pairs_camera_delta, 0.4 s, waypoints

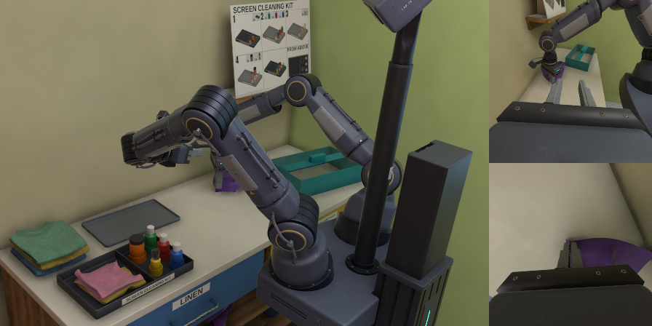R -90 74 1818, -7 91 42, -22 -42 88, 2. L -145 -36 1479, 54 0 84, 80 30 -52, 32. Base. Camera 854, 7 -91 -41

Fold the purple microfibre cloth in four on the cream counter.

R: position x=+11 y=-39 z=-47 rotation rx=+0.1 ry=-7.5 rz=-3.4 grip=-2 | L: position x=+0 y=+0 z=+0 | base forward=+0 left=+0 turn_left=+0.0
